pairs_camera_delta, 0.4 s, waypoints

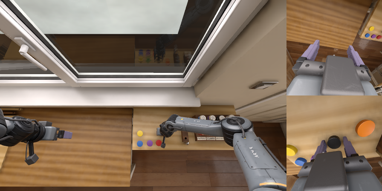R 139 279 936, 0 37 93, 100 0 0, 57. L -388 182 574, 0 36 93, 100 0 0, 94. Base. Head 0 69. Camera 987, 0 -36 -93

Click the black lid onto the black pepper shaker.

R: position x=+0 y=+0 z=+0 rotation rx=+0.1 ry=+0.0 rz=+0.0 grip=-28 | L: position x=+0 y=+0 z=+0 | base forward=+0 left=+0 turn_left=+0.0
